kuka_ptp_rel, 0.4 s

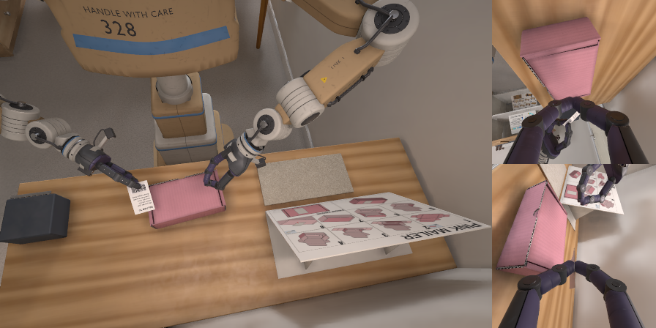R joints 51 56 -103 121 22 -13 67, 389 -99 135, 58 76 -29, 39 5 92, 0, tips 0 -6 145, 0 6 146. L joints 94 41 -114 112 -25 -2 -24, 406 83 139, 20 -65 -73, 98 6 20, 0, tips 0 4 145, 0 -5 146. Torso joints 564. Base. Camera 618 104 754, -37 13 -92, 16 98 7

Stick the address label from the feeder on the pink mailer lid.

R: PTP_REL {A1 -2.85, A2 -15.05, A3 1.04, A4 -5.68, A5 2.47, A6 -8.95, A7 -3.21}
R: GRIP(0.2)
L: PTP_REL {A1 -0.02, A2 0.01, A3 -0.01, A4 0.09, A5 0.02, A6 -0.10, A7 -0.01}
